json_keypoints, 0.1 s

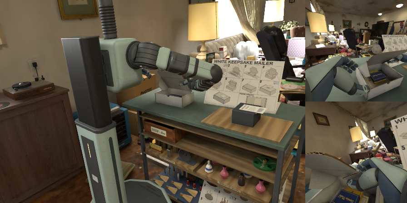R 562 -16 854, -2 93 -36, 99 7 13, 20, tips 13 24 105, 18 56 105, 3 57 106, -11 64 102. L 462 200 899, 12 -78 -61, -99 -9 -9, 57, tips 13 -5 104, 18 -74 105, 4 -74 105, -11 -74 102. Base. Camera -615 -872 1283, 67 65 -35, 67 -74 -9
{"right": {"points": [564.7, -127.7, 897.5, 542.2, -17.4, 851.2, 582.0, -14.4, 856.6], "thumb": [12.9, 23.8, 104.5], "index": [17.8, 56.0, 105.0], "middle": [3.5, 57.3, 105.7], "ring": [-10.7, 64.1, 101.8]}, "left": {"points": [447.8, 294.3, 972.0, 424.4, 197.0, 895.4, 500.4, 203.6, 902.1], "thumb": [12.5, -4.6, 104.1], "index": [17.7, -73.6, 105.1], "middle": [3.5, -73.9, 105.4], "ring": [-10.6, -73.8, 102.3]}, "base": [0.0, 0.0, 0.000]}

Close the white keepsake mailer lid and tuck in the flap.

{"right": {"points": [564.6, -127.9, 896.5, 542.9, -17.6, 850.3, 581.1, -14.7, 855.4], "thumb": [13.5, 25.4, 104.3], "index": [17.8, 55.7, 104.9], "middle": [3.3, 56.4, 105.6], "ring": [-10.6, 64.0, 102.8]}, "left": {"points": [467.5, 272.7, 1023.5, 444.3, 186.2, 934.9, 520.3, 190.1, 944.3], "thumb": [12.6, -5.2, 104.1], "index": [17.6, -73.3, 105.0], "middle": [3.5, -73.7, 105.4], "ring": [-10.6, -74.0, 102.3]}}
